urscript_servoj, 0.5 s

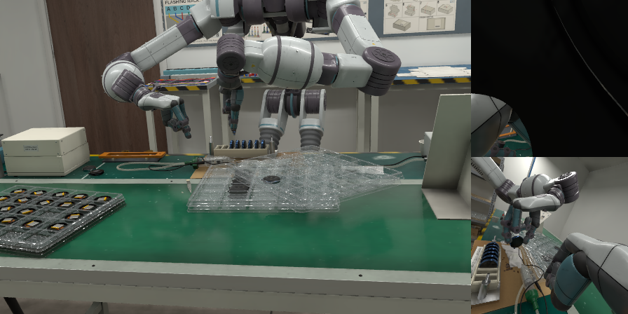R joints 63 56 -49 104 111 -45 -45, 658 -145 112, 0 45 -89, 41 82 41, 0, tips 30 54 100, 26 59 153, 8 54 93. L joints 85 27 -64 99 101 -97 -84, 576 -20 132, 2 -7 -100, 88 47 -2, 21, tips 22 -30 153, 23 -87 154, 9 -55 79. Torso joints 441. Base. Camera 1962 519 441, -90 -35 -27, -34 94 -6
servoj([1.1080, 0.9774, -0.8499, 1.8231, 1.9325, -0.7817, -0.7880]) # right
rq_move(255) # right
set_thumb([0.030, 0.054, 0.100]) # right
set_index([0.026, 0.059, 0.153]) # right
set_middle([0.008, 0.054, 0.093]) # right
servoj([1.4828, 0.4698, -1.1198, 1.7245, 1.7680, -1.6911, -1.4677]) # left
rq_move(210) # left
set_thumb([0.022, -0.030, 0.153]) # left
set_index([0.023, -0.087, 0.154]) # left
set_middle([0.009, -0.055, 0.079]) # left
set_torso([0.441])
set_base([0.000, 0.000, 0.0000])

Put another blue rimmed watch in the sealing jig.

servoj([1.1084, 0.9772, -0.8509, 1.8229, 1.9308, -0.7821, -0.7861]) # right
set_index([0.026, 0.061, 0.154]) # right
servoj([1.4504, 0.3772, -1.1860, 1.7653, 1.7169, -1.7323, -1.6552]) # left
rq_move(244) # left
set_thumb([0.023, -0.040, 0.151]) # left
set_index([0.024, -0.077, 0.152]) # left
